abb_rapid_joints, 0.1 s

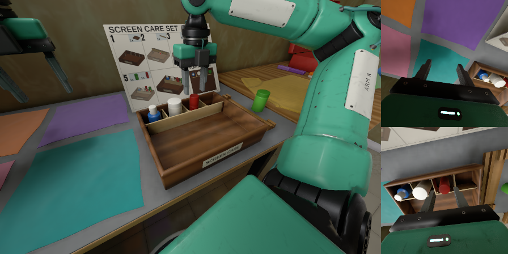R joints -30 125 63 113 128 -100 61, 432 -287 110, 0 0 -100, -13 -99 0, 48. L joints 128 22 -93 86 -54 104 -110, 520 54 159, -1 0 -100, 3 -100 -1, 66. Torso joints 259. Base. Head -36 40. Camera 123 -50 279, 62 -44 -65, -58 -81 0
T_ROB_R: MoveAbsJ [-30.2,124.9,62.7,113.3,128.3,-99.8,61.0], vmax, fine, tool0;
T_ROB_R: g_MoveTo 47.8;
T_ROB_L: MoveAbsJ [128.4,21.7,-92.9,86.0,-54.2,103.7,-110.4], vmax, fine, tool0;
T_ROB_L: g_MoveTo 66.0;
Set_torso [258.6];
Set_base [0.0,0.0,0.0];
Set_head [-35.5,40.1];

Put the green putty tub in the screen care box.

T_ROB_R: MoveAbsJ [-29.8,123.0,62.8,113.8,127.8,-101.1,60.4], vmax, fine, tool0;
T_ROB_L: MoveAbsJ [128.4,21.6,-92.9,86.0,-54.2,103.7,-110.4], vmax, fine, tool0;
Set_base [0.0,0.1,0.0];
